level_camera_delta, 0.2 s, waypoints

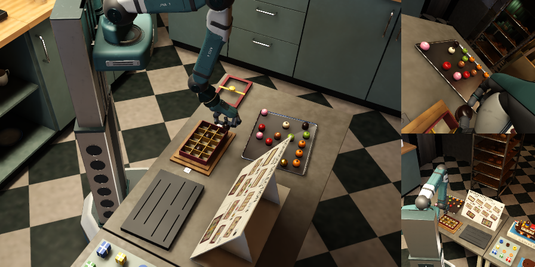R 123 1150 1169, 1 100 0, 97 -1 -25, 11, tips 17 27 106, 18 64 108, 7 43 67. Base. Camera 1231, 1 71 70, 100 -2 0

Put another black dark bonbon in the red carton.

R482510509500500500497t500501499i501497499m500500500 B500500500
